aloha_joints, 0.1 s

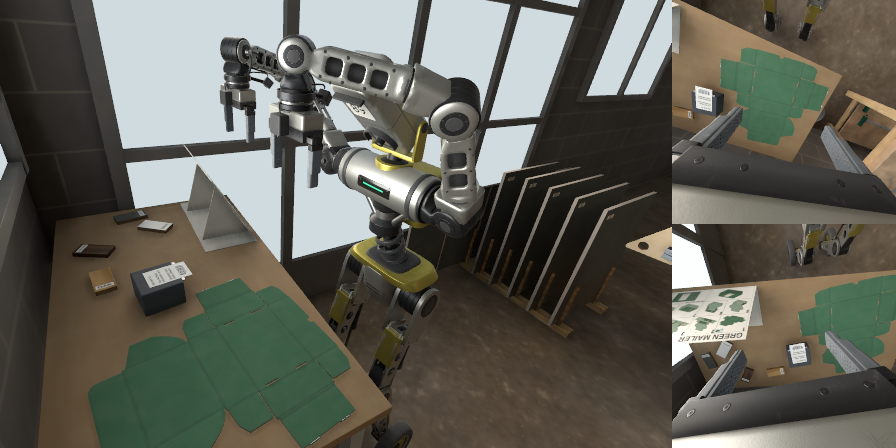R joints 1 133 25 98 -42 104 -156, 322 -336 451, 0 0 -100, 0 100 0, 110. L joints 152 6 -125 68 -26 99 -134, 402 41 478, 0 0 -100, 0 100 0, 110. Torso joints 453. Base. Camera 795 591 736, -60 -64 -48, -75 65 8
[2.652, 0.107, -2.183, 1.181, -0.461, 1.726, -2.335, 1.00, 0.022, 2.320, 0.442, 1.706, -0.736, 1.811, -2.730, 1.00, 0.453, 0.000, 0.000, 0.000]

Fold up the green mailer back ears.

[2.609, 0.147, -2.171, 1.183, -0.460, 1.695, -2.305, 1.00, 0.029, 2.321, 0.418, 1.711, -0.721, 1.795, -2.661, 1.00, 0.453, 0.000, 0.000, 0.000]
